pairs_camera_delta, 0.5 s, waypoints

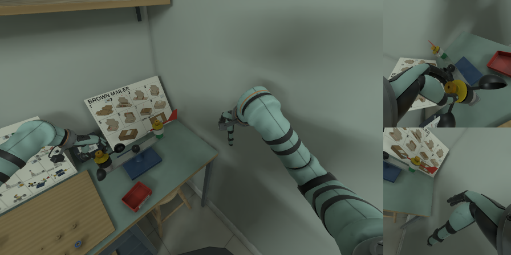R 120 18 542, -1 73 68, -18 -67 72, 81, tips 13 -10 103, 18 89 104, 3 90 105. L -370 104 612, -2 73 68, -68 49 -55, 29, tips 13 -19 104, 20 -60 105, 5 -60 105. Base. Camera 684, 1 -73 -68

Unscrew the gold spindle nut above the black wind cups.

R: position x=+0 y=+0 z=+0 rotation rx=+0.1 ry=+0.1 rz=+0.0 thumb thumb_x=+0 thumb_y=+0 thumb_z=+0 | L: position x=+1 y=-2 z=+1 rotation rx=-0.9 ry=+40.9 rz=+37.3 grip=+1 thumb thumb_x=+0 thumb_y=+0 thumb_z=+0 index index_x=+0 index_y=+0 index_z=+0 middle middle_x=-1 middle_y=+0 middle_z=+0 | base forward=+0 left=+0 turn_left=+0.0
